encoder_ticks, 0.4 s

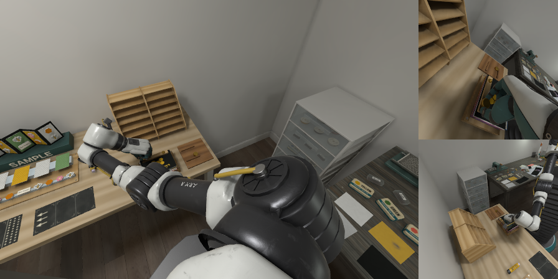R joints 47 -5 38 -34 -106 123, 537 -283 79, 0 0 -100, -53 -85 0, 8, tips 16 30 124, 15 63 125, 7 45 63, -10 43 56, -22 41 51. Torso joints 459. Base. Head -55 48. Camera 38 -67 710, 39 -55 -74, -82 -58 0
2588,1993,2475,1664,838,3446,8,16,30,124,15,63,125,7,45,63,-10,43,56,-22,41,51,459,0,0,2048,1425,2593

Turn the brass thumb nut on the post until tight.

2462,1980,2689,1580,926,3153,14,15,26,124,15,67,125,7,45,63,-10,43,56,-21,41,52,459,0,0,2048,1426,2593
